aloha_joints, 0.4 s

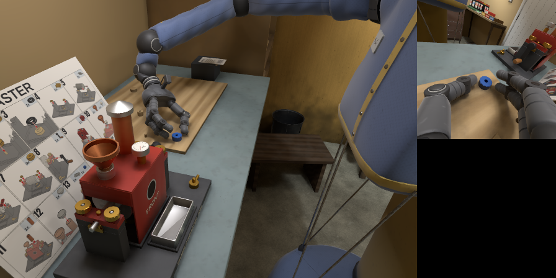R joints 81 42 -99 94 -53 57 96, 640 -46 840, -59 71 -37, 66 70 28, 38, tips 0 -31 177, 15 30 179, -15 30 178. Torso joints 606. Camera 420 673 1293, 13 -83 -55, -98 -18 3
[1.417, 0.726, -1.723, 1.649, -0.933, 1.003, 1.682, 0.25, 0.000, -0.031, 0.177, 0.015, 0.030, 0.179, -0.015, 0.030, 0.178, 0.606]

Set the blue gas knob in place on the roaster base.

[1.403, 0.725, -1.716, 1.657, -0.925, 0.988, 1.690, 0.25, 0.000, -0.031, 0.176, 0.015, 0.030, 0.179, -0.015, 0.029, 0.178, 0.606]
